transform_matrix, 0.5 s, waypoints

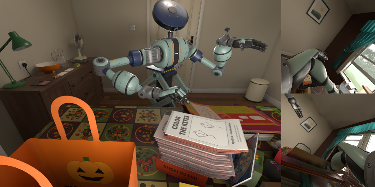R 461 -369 127, 77 29 -57, 50 29 82, 0, tips 15 39 126, 16 53 126, 6 44 72, -10 40 64. L 558 131 342, 66 -70 -28, -74 -66 -10, 96, tips 15 12 123, 21 -106 124, 4 -106 125, -13 -107 122. Camera 764 -913 476, -69 57 -45, 65 76 -3
right matrix: -0.404 0.499 0.767 0.461 0.912 0.287 0.294 -0.369 -0.074 0.818 -0.571 0.127; gripper: 0.000; thumb: 0.015 0.039 0.126; index: 0.016 0.053 0.126; middle: 0.006 0.044 0.072; ring: -0.010 0.040 0.064
left matrix: 0.115 -0.744 0.658 0.558 -0.269 -0.661 -0.700 0.131 0.956 -0.097 -0.276 0.342; gripper: 0.096; thumb: 0.015 0.012 0.123; index: 0.021 -0.106 0.124; middle: 0.004 -0.106 0.125; ring: -0.013 -0.107 0.122

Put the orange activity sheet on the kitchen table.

right matrix: -0.361 0.632 0.686 0.456 0.933 0.253 0.257 -0.373 -0.011 0.732 -0.681 0.153; thumb: 0.016 0.055 0.121; index: 0.019 0.038 0.121; middle: 0.006 0.044 0.066; ring: -0.010 0.040 0.059
left matrix: 0.114 -0.744 0.658 0.558 -0.269 -0.661 -0.700 0.131 0.956 -0.098 -0.276 0.342
